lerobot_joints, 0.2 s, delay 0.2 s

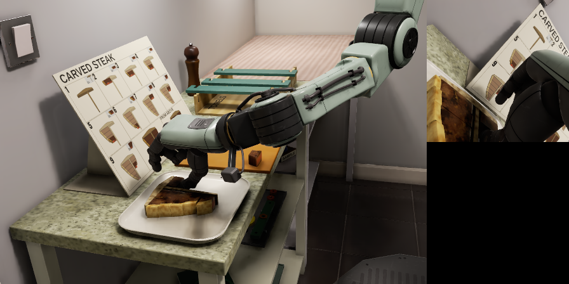R joints -64 22 64 -67 -77 76, 526 431 45, 45 -25 -86, 88 -4 48, 28, tips 19 24 148, 19 89 150, 8 52 89, -13 48 79. Torso joints 697. Camera 156 1116 437, 35 -85 -39, -93 -35 -7
{"j1.pos": -64.0, "j2.pos": 22.2, "j3.pos": 63.8, "j4.pos": -66.8, "j5.pos": -77.2, "j6.pos": 76.1, "grip.pos": 24, "thumb_x.pos": 19.1, "thumb_y.pos": 23.5, "thumb_z.pos": 148.4, "index_x.pos": 19.3, "index_y.pos": 89.0, "index_z.pos": 150.1, "middle_x.pos": 7.7, "middle_y.pos": 52.2, "middle_z.pos": 89.0, "ring_x.pos": -13.3, "ring_y.pos": 48.3, "ring_z.pos": 79.5, "t1.pos": 696.9}

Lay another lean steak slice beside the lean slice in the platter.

{"j1.pos": -69.6, "j2.pos": 23.1, "j3.pos": 65.2, "j4.pos": -73.3, "j5.pos": -83.3, "j6.pos": 78.0, "grip.pos": 24, "thumb_x.pos": 19.1, "thumb_y.pos": 23.5, "thumb_z.pos": 148.4, "index_x.pos": 19.5, "index_y.pos": 88.8, "index_z.pos": 149.3, "middle_x.pos": 7.5, "middle_y.pos": 52.1, "middle_z.pos": 89.0, "ring_x.pos": -13.3, "ring_y.pos": 48.0, "ring_z.pos": 79.5, "t1.pos": 696.9}
